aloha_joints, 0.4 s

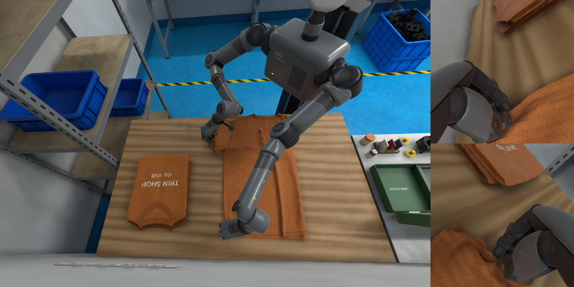R joints 32 48 -61 120 15 -91 92, 509 -125 26, -4 1 -100, 93 -36 -4, 0, tips 16 48 119, 24 55 123, 6 58 124, -13 53 121. L joints 65 -2 64 44 -18 -67 -53, 738 278 23, -2 1 -100, -90 44 2, 0, tips 17 -43 121, 24 -57 124, 6 -58 124, -13 -52 121. Torso joints 595. Base. Camera 784 349 957, -26 -41 -87, -76 64 -8
[1.133, -0.038, 1.110, 0.765, -0.308, -1.173, -0.924, 0.00, 0.017, -0.043, 0.121, 0.024, -0.057, 0.124, 0.006, -0.058, 0.124, -0.013, -0.052, 0.121, 0.558, 0.830, -1.066, 2.103, 0.261, -1.585, 1.606, 0.00, 0.016, 0.048, 0.119, 0.024, 0.055, 0.123, 0.006, 0.058, 0.124, -0.013, 0.053, 0.121, 0.595, 0.000, 0.000, 0.000]

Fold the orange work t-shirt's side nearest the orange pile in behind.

[1.090, -0.056, 1.033, 0.873, -0.221, -1.235, -0.923, 0.00, 0.023, -0.074, 0.103, 0.023, -0.035, 0.114, 0.006, -0.046, 0.118, -0.013, -0.052, 0.121, 0.579, 0.830, -1.037, 2.156, 0.294, -1.664, 1.607, 0.00, 0.022, 0.074, 0.103, 0.022, 0.036, 0.114, 0.006, 0.046, 0.118, -0.013, 0.053, 0.121, 0.596, 0.000, 0.000, 0.000]
